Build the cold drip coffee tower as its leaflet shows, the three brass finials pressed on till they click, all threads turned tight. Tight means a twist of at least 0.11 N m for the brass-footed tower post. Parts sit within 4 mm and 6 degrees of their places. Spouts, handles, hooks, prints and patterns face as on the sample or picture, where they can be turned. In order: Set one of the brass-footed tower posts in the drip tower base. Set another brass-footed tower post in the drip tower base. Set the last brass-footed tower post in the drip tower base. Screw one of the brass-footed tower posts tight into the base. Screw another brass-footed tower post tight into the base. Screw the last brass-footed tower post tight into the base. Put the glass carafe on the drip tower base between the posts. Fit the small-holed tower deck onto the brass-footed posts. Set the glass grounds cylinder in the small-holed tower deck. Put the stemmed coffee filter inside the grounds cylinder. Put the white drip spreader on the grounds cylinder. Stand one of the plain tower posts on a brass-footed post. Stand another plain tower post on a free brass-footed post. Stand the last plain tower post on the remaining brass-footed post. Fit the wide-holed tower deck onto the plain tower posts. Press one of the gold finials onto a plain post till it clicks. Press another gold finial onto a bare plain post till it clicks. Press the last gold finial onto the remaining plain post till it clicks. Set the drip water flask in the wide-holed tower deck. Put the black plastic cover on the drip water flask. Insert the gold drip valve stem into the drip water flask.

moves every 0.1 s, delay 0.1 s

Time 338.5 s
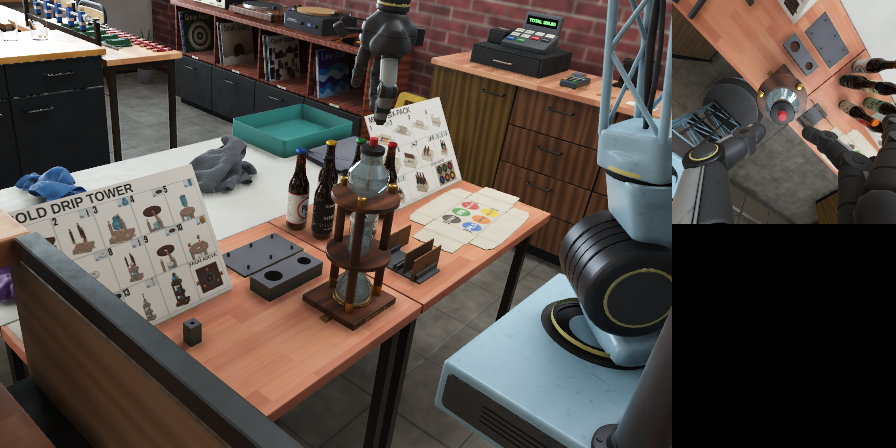C527 R527570522499600501491499600049t500463676i530624657m500535678r470624657e587469428

R500489500
hold
hold
hold
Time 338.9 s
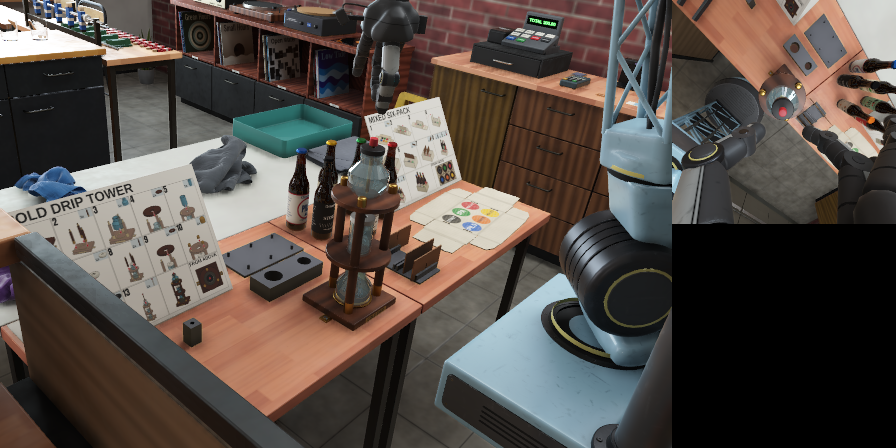C527 R527567522500600501491499600050t500463676i530624657m500535678r470624657e588468428

hold
hold
hold
hold
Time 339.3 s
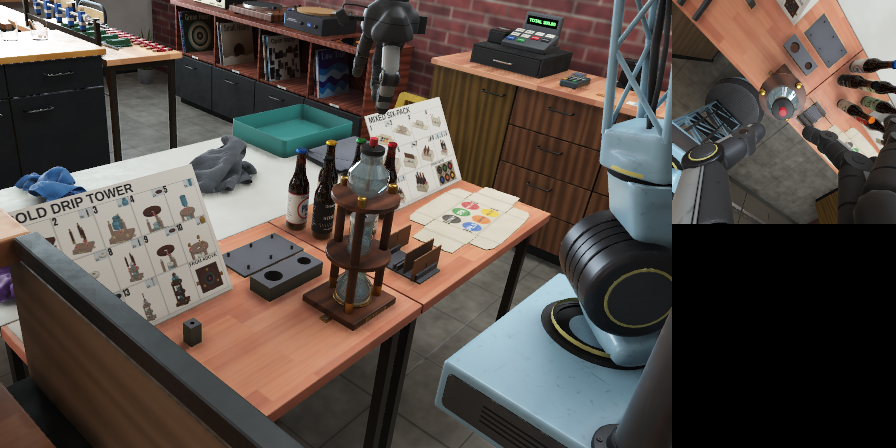C527 R527567522500600501491499600050t500463676i530624657m500535678r470624657e588468428

hold
hold
hold
hold
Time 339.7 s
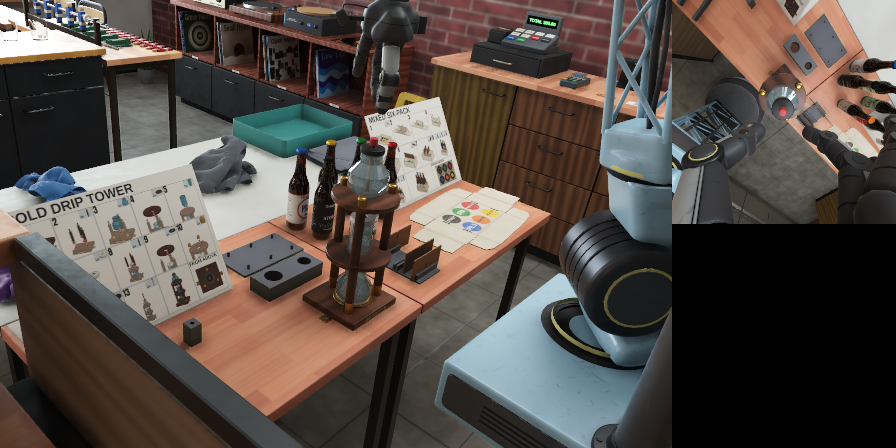C527 R527567522500600501491499600050t500463676i530624657m500535678r470624657e588468428

done
